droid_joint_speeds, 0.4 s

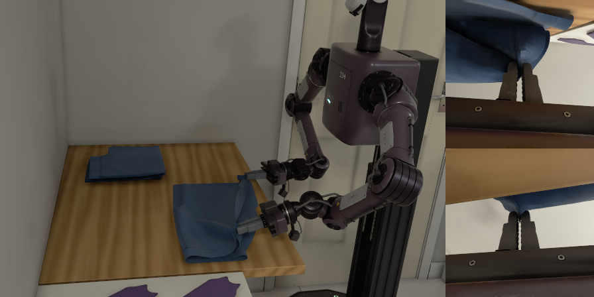R joints 5 48 -96 106 84 4 32, 353 -149 51, 98 20 0, -20 98 0, 3. L joints 46 62 -116 116 70 -37 49, 474 236 73, 95 -1 -31, 1 100 0, 6. Torso joints 738. Base. Camera 812 1459 813, -20 -91 -37, -98 20 6

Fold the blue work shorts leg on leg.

[-0.33, -0.17, 0.35, -0.26, 0.00, 0.34, 0.10, 0.98, -0.06, -0.03, -0.02, -0.01, 0.13, 0.04, -0.08, 0.94, -0.002, 0.000, 0.000, 0.000]
